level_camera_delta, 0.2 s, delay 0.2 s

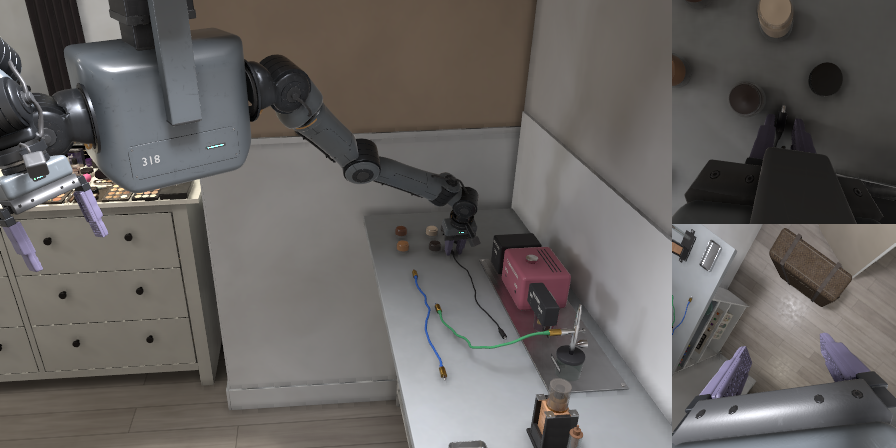R -403 423 770, 27 96 -10, -64 10 -76, 94. L 340 945 1636, -5 94 34, 99 0 14, 26. Base. Camera 962, -1 46 89, 100 3 0

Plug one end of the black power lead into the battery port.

R500500500 L499500500500500500474 B500500500
